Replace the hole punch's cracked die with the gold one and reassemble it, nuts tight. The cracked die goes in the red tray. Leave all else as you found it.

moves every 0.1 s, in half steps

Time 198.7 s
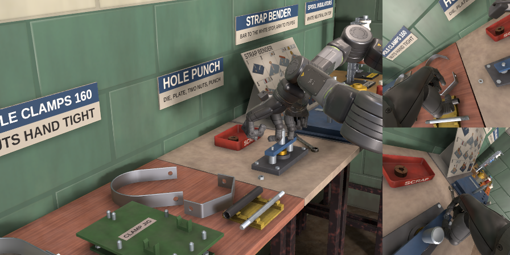C519 R576633608500600500519499598005t518533606i519561608m507545563r490542556l478542551e630560628 L544609540500600500592500461014t518474606i517433607m506456575r490460566l479461560e582566453

R501498498500516500500t501506498i501493497
R501498498500522500500t500501500i500499500
R501498498498478499500t500499500i500501500r500499500
R502500501497420501500t500498500i500502500e536474536
R502500504499388502500t500497500i500502500
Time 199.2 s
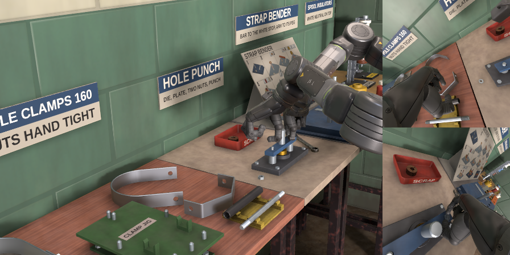C519 R576633608500600500493500600008t518531606i519562608m507545563r490541556l478542550e632559630 L544609540500600500592500461014t518474606i517433607m506456575r490460566l479461560e582566453

R502498504500382500500t500496500i500503500
R501498503500380500500i500504500
R499498502500380500500i500504500
R501498503500380500500e579520580
R501498503500382500500
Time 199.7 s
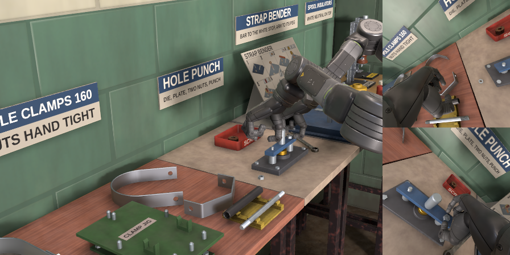C519 R576633608501600500410500543013t518528606i519567608m507545563r490541556l478542550e650559649 L544609540500600500592500461014t518474606i517433607m506456575r490460566l479461560e582566453

R501498503500394500500e566526557
R499500502499406502500i499500500e550520540
R499498502497418501500t500504500i499496500m499499511r500499510l501497509
R500498500499436502500t500505500i499495500
R500498500500456500500i500495500
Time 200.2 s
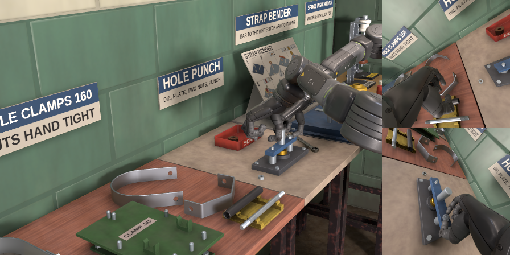C519 R575633608500600500403500474008t518531606i518564608m506544572r490540565l479539558e661564659 L544609540500600500592500461014t518474606i517433607m506456575r490460566l479461560e582566453

R501498498500478500500t500499500i501495500m500500503
R500498500500500500500i500499499
R503500499500534500500t500501498i500497498m500500499r500501499l500501499
R504500498500560500500t500507497i501493496m500500497r500500497l500500497
R504498498500576500500t501510496i502491496l501500497
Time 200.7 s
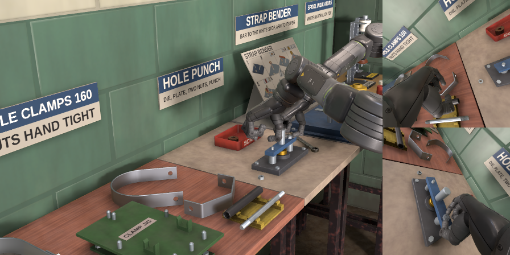C519 R575633608500600500400500495006t517531606i518561607m506544572r490540564l479539557e660563658 L544609541500600500592500461014t518474606i517433607m506456575r490460566l479461560e582566453

R503498499500588500500t501510497i502490496m500500497r500500497l501500497
R504498498500600500500t502510496i502490495m500500497r500500497l501501498
R504498498502612501500i501489495m500500497l500500498
R504498498503620499500m500500497r500500497l500500498
R504498498501622498500t502510495m500500497l500500498
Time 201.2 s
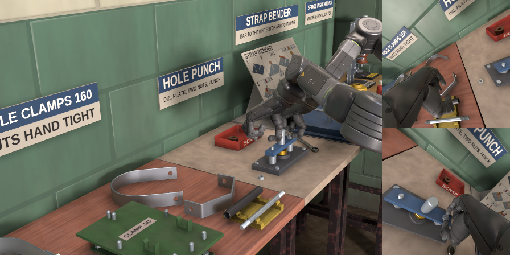C519 R576633608500600500435500576005t516532606i518560608m506544567r491540560l479539554e646557645 L544609540500600500592500461014t518474606i517433607m506456575r490460566l479461560e582566453

R502500497501620498500m500500497r500500497l500501498e423498417
R503500495501620498500
R503500495501620498500m500501497r499501498l500501498
R505500496501586498500
R503500495500538500500
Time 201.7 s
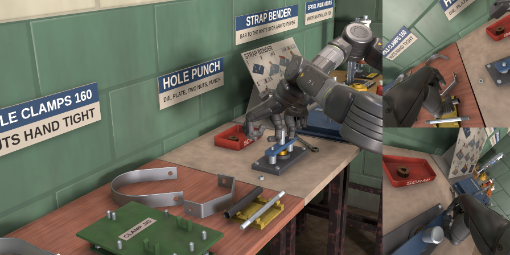C519 R576633608500600501516499599004t516533606i518560608m506544563r490541557l479541552e631559628 L544609540500600500592500461014t518474606i517433607m506456575r490460566l479461560e582566453

Rr500501499l500501499
R504500498
hold
R504500498498506499500t502506498i501494497
R504500498498520499500t500501500i500499500
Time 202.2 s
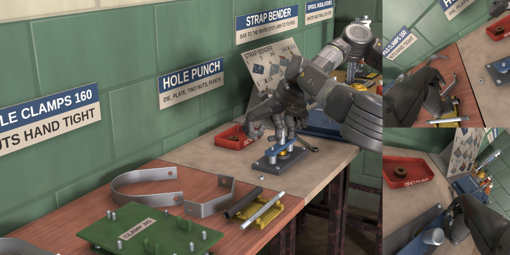C519 R576633608499600501520500598005t516533606i518560608m506545563r490541557l478542551e630560628 L544609540500600500592500461014t518474606i517433607m506456575r490460566l479461560e582566453

R504500498498510499500t500499500i500501500
R503500499498458499500t500498500i500501500e515488514
R502498501500408500500t500497500i500502500
R502498504500384500500t500497500i500502500
R502498504500382500500t500497500i499504500
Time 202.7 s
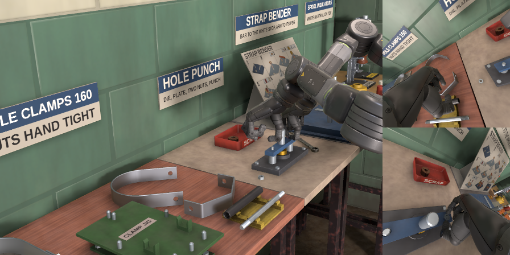C519 R576633608500600500476500597009t515530606i518563608m506545563r490541556l478542551e636557634 L544609540500600501592500461014t518474606i517433607m506456575r490460566l479461560e583566453

R499498504500380500500e573498578
R499498502500382500500
R499498502500380500500t500499500i500502500m500500501r500499501l500499501
R499498502500386500500e573532571
R501498503499396502500m500500502r500500502e562524552
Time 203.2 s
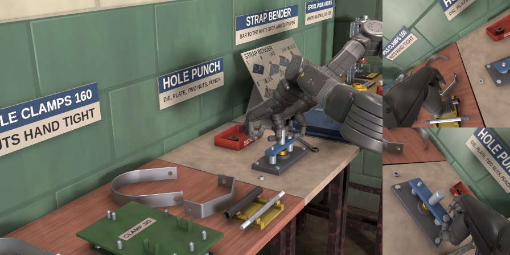C519 R576633608501600501402500520013t515528606i517567608m506545564r490540557l478541552e654560653 L544608540500600500592500461014t518474606i517433607m506456575r490460566l479461560e582566453

R502498501497410501500m500499502r500500502l500500502
R500498500497424501500t502505500i500495500m500499510r500500508l501498508e528518523
R497500501499442502500
R499498502500462500500i501495500r500500506
R502498501500482500500t501498500i501495500
